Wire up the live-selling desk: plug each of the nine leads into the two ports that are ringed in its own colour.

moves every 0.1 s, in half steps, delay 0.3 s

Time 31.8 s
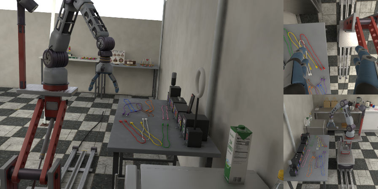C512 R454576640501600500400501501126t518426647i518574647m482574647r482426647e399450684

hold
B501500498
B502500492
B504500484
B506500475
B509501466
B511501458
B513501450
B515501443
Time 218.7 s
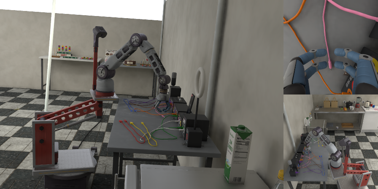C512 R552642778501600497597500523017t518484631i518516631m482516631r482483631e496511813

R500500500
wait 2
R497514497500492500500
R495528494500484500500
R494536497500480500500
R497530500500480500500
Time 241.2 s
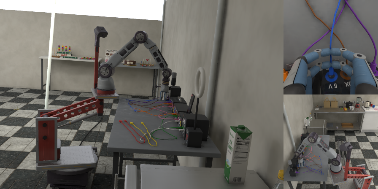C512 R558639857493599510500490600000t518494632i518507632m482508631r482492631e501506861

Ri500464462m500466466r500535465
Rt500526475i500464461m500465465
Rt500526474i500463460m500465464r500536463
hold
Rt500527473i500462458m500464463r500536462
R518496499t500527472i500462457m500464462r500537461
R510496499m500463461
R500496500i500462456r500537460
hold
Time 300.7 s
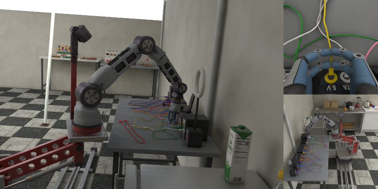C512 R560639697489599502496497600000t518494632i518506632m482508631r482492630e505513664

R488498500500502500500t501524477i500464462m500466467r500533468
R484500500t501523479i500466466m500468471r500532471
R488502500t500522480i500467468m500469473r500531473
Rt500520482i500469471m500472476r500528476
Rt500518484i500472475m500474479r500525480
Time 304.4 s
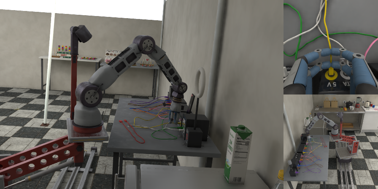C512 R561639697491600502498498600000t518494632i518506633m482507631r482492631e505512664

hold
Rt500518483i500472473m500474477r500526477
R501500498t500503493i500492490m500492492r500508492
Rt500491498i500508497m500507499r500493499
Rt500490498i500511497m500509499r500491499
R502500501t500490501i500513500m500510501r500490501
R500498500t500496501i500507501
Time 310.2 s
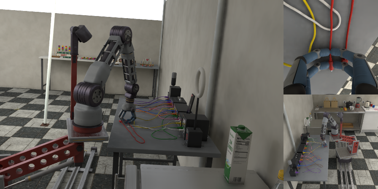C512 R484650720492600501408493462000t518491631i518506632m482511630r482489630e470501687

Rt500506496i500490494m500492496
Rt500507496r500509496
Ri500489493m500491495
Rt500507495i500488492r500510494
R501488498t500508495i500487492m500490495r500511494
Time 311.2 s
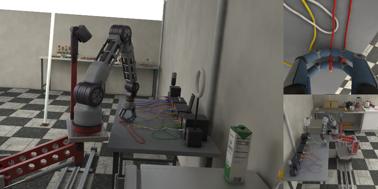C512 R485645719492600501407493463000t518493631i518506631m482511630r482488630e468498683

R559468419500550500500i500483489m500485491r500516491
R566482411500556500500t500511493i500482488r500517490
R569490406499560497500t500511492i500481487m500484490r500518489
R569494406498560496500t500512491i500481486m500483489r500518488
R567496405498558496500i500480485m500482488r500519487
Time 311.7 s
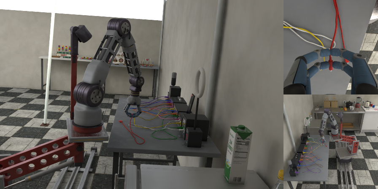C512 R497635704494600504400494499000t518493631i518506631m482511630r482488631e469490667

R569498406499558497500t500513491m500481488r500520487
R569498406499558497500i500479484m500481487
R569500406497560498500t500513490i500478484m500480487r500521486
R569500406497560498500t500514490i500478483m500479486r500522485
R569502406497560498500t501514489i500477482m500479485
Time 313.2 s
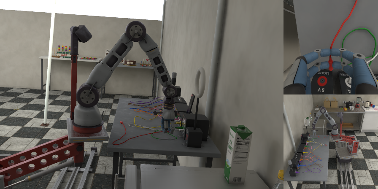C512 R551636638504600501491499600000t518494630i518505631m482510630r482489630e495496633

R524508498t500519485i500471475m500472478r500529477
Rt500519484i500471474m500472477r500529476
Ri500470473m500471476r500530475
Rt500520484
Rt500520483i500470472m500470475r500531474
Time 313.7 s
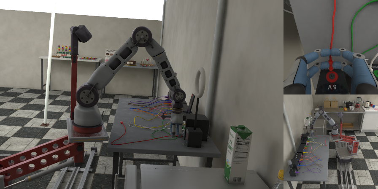C512 R560639636504600500498500600000t518494630i518505630m482510630r482489630e501501632

R504500500i500469471m500470474r500531473
R515500502501500503500t500521482i500469470m500469473r500532472
R523502505i500468470
R521500504i500468469m500468472r500532472
R515500502t500521481i500467468m500468471r500532471
R512500500i500467467m500467470r500533470
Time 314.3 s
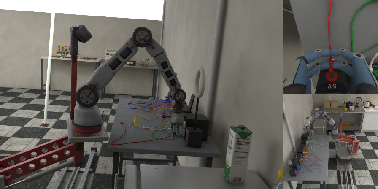C512 R562639636503600500498500600000t518495630i518505630m482510630r482490630e503502633

R512502500t501522481
R514500499t501522481i500467467m500466469r500534469
R517500499t501523480i500467465m500466468r500534468
R519498500i500466465
R522498502t500523479i500466464m500465466r500535466
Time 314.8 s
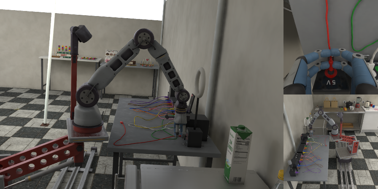C512 R565640637503600500498500600000t518495629i518504630m482511630r482490630e504504633

R525498501i500466463
R528498501t499524478i500465462m500465465r500535465
hold
hold
hold
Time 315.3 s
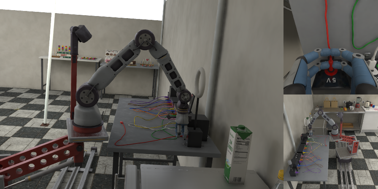C512 R567640637502600500498500600000t519494629i518504630m482510630r482490630e506505633

Rt500524477i500465461
hold
hold
R509496501
R500496500t499525478i500465462
R499498502
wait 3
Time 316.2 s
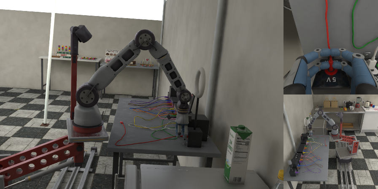C512 R567640637503600500498500600000t519494629i518504630m482510630r482490630e505505633

R500498500i500465462m500465466r500535466
R503498499t500517485i500473474m500472476r500528476
Rt500500496i500495492m500491493r500509493
Rt500487501i500513500m500507500r500493500
Rt501486501i500516500m500510501r500490501
R502498501t501486502i500517501m500512501r500489501
R493486500t500495501i500509501m500508501r500493501
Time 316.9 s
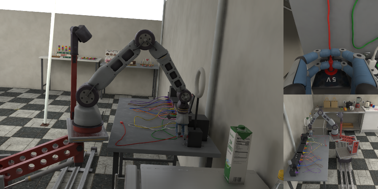C512 R567640637503600500498500600000t518490629i518507629m482511629r482489629e505505633

R486474501i500502500m500502500r500498500
R472464504500492500500t500502500
R459466513500482500500
R442474533500470500500
R428488552499460502500
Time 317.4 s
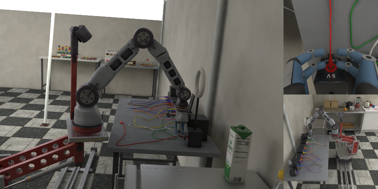C512 R565635637503600500497500600025t518479631i518521630m482521630r482479631e501501633

R417496567499450502500
R413500573499446502500
R411500577501444503500
R410502579501442503500
R410502579501442503500
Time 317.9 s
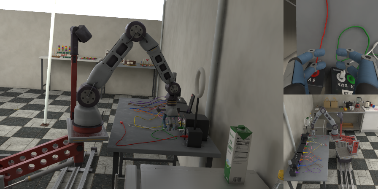C512 R547632650503600500462501592024t519480631i518520630m482520630r482480630e490493639

R412502580502444501500
R412504580502444501500
R413504581500444500500
R414506583499444502500
R414504583499444502500
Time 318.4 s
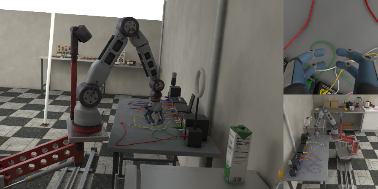C512 R524632669501600501422500563024t519480631i518520630m482520630r482480630e479489649

R416508584501444503500
R416510584501442503500
R414516583501442503500
R412518582500444500500
R417522571500450500500
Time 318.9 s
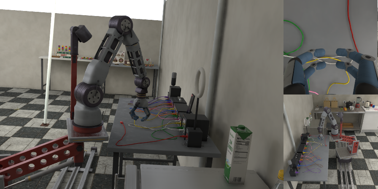C512 R502634690500600500402500518024t519480631i518520630m482520630r482480630e469488660

R425524557502454501500
R440528536501464503500
R456526518501474503500
R477518507500486500500
hold
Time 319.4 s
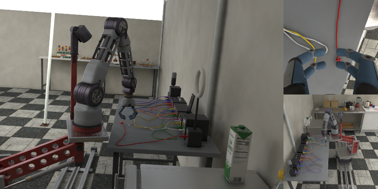C512 R483640706500600500403500476024t519480631i518520630m482520630r482480630e462491673

hold
R501500498502500501500
hold
hold
hold
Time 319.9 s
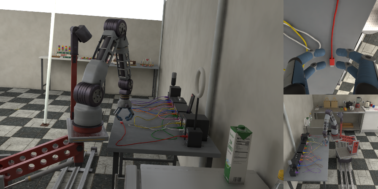C512 R480642707500600500405500470024t519480631i518520630m482520630r482480630e462492676

R497514498502500501500
R495528497
R495536497503500502500
R498532499504500500500
R500526500504500500500
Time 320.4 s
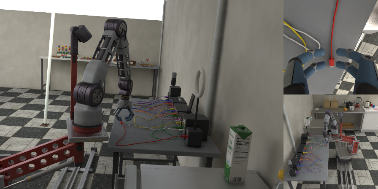C512 R479645706499600501405500470024t519480631i518520630m482520630r482480630e463493678

R500520500
R500512500
hold
hold
Rt500501500i500499500m500499500r500502500
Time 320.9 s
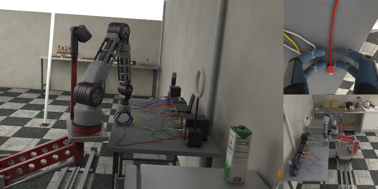C512 R479651706499600503405500470024t519480630i518520630m482520630r482480630e467497682

Rt500504500i500496500m500495500r500505500
hold
Rt500504500i500496500m500495500r500505500
Rt500503500i500496500m500495500r500505500
Ri500496500m500495500r500505500
Rt500503500i500496500m500495500r500505500
Rt500503500i500496500m500495500r500505500
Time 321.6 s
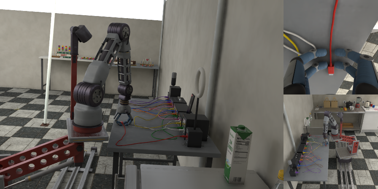C512 R479651706499600503405500470016t519484630i518516630m482515630r482485630e467497682

Rt500504500i500496500m500495500r500505500
Rt500504500i500496500m500495500r500505500
Rt500504500i500496501m500501500r500501500
Rt500504500i500496500m500501499r500500499
Rt500504500i500495500
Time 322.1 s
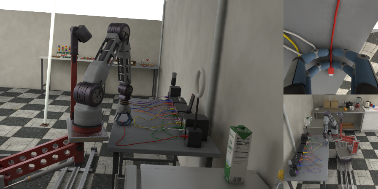C512 R479651706499600503405500470004t519490631i518510630m482509631r482491631e467497682

Rt500504500i500495500
Rt500505500i500495500
Rt500501499i500498499m500499500r500501500
Rt500511491i500483487m500484490r500516490
Rt500521481i500470472m500471476r500529476
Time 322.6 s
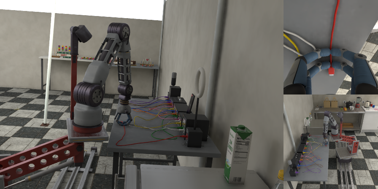C512 R479650706499600503405500470000t519493632i518507632m482510630r482491630e467497682

R502494501t500527474i500464460m500465464r500535463
R504478505
R508458510500506500500t499525475
R514442511500516500500t498525476
R527438521497532501500
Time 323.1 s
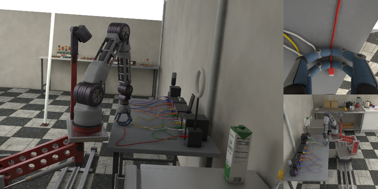C512 R479650707499600503405500470000t520495631i518507631m482509630r482492630e466496681

R548442536496546500500i500464462
R569456556496558500500t500525476
R583472567496566500500
R588486575496570500500
R590494579496572500500
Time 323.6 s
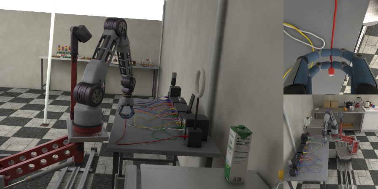C512 R486636712500600502400500494000t518495631i518506630m482509630r482492630e463491673

R590496579497572501500i500465461
R591500577497572501500
R591500577497572501500
R593502578497572501500
R593502578499572502500
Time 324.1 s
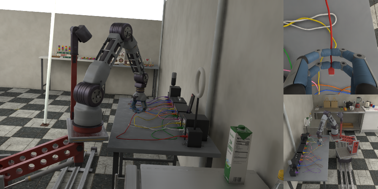C512 R508633731499600499415500552000t518495631i518506631m482509630r482492630e474501683

R592504575499572502500
R593506571499570502500
R593510566499564502500
R588514551501554503500
R581520533502542501500
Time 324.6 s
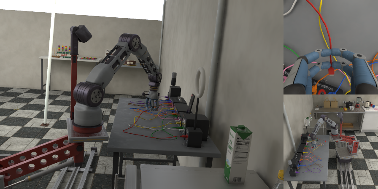C512 R531633751495600498462500592000t518495631i518506631m482509630r482492630e488518693

R565520516502526501500
R549518509501512498500
R531512503
R513504501
hold
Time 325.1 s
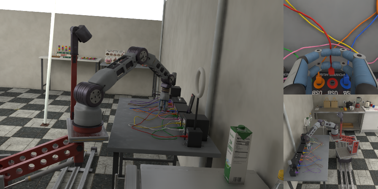C512 R551637760492600500498500600000t518495631i518506631m482509630r482492630e499534698

R500500500
hold
hold
R502500504498502496500
R507500507495502492500
R510502506495502492500
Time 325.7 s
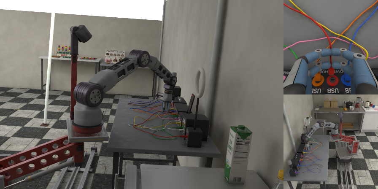C512 R553638761493600500499500600000t518495631i518506631m482509630r482492630e500536698

R511502502
hold
hold
hold
R504498500499500502500
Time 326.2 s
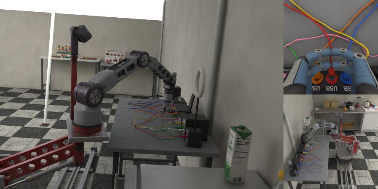C512 R556639762497600498500502600000t518495631i518506631m482509630r482492630e499537699

R506496501500500504500
R509498501
R509498501
R512502500
R513500498t500524476i500465462m500466467r500534466
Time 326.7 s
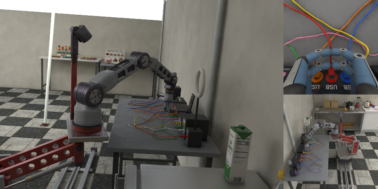C512 R557638762495600497500503600000t518495631i518506631m482509630r482492630e501539699

R510498499t500522479i500467467m500468471r500532471
Rt500521481i500469471m500470475r500530474
Rt500519484i500471475m500473478r500527478
Rt500517486i500474478m500475481r500525481
Rt500515487i500476481m500478484r500522484
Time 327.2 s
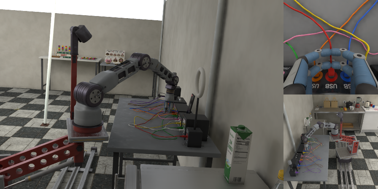C512 R558639762495600497500503600000t518495631i518506631m482508630r482493630e502541700

R510496499t500513489i500479484m500481487r500519487
R514496499t500511492i500482488m500484490r500516490
R520498498t500509494i500486491m500488493r500512493
R522498499t500508494i500487492m500489494r500511494
R520498498i500486491m500488493r500512493
Rt500509493i500485490m500487492r500513492
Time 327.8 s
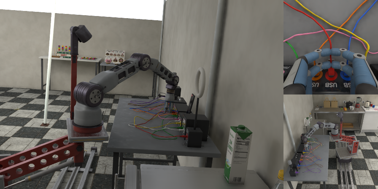C512 R559639762495600497500503600000t518494632i518506632m482508631r482493631e502542700

Rt500510492r500514491
Rt500511492i500484489m500486491r500515491
Ri500483488m500485490r500516490
Rt500512491i500482487r500517489
Rm500484489
Rt500513490i500481486m500483488r500518488
R507498500i500480486m500482488
R500498500i500479485m500481487r500519487
R498498499t500514489i500479484m500481486r500520486
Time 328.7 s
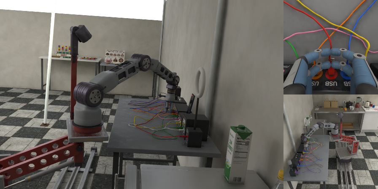C512 R559639762495600497500503600000t518494632i518506632m482508631r482492631e502542700

Ri500478483m500480485r500520485
Rt500515488m500479485r500521485
Ri500477482m500478484r500521484
Rt500516487i500476481m500478483r500522483
Rt500514488i500479483m500480485r500520485
Rt500505493i500490491m500490492r500509492
Rt500494498i500504497m500503498r500496498
Rt500490499i500510499m500508500r500491500
Rt500490500i500511500m500509500r500490500
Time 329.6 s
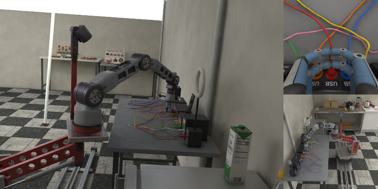C512 R559638762495600497500503600000t518494632i518506632m482508631r482493631e502541699

R502500501t500494501i500508501m500508501r500493501
R500496500m500503500
R496484500
R487470499m500499500
R477462500
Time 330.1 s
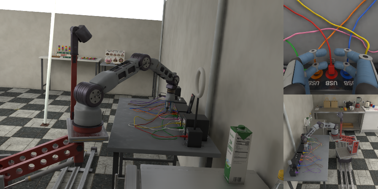C512 R559638762495600497500503600017t518483631i518516630m482517631r482484630e502541699

R462456500
R448448501
R436442501
R427438500
R426438499
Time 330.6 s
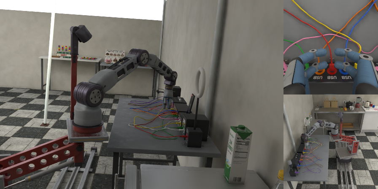C512 R552628762496600498500502600017t518483631i518516630m482516631r482483630e497531698

R430442499
R443452498
R455462501
R471476501
R486490501
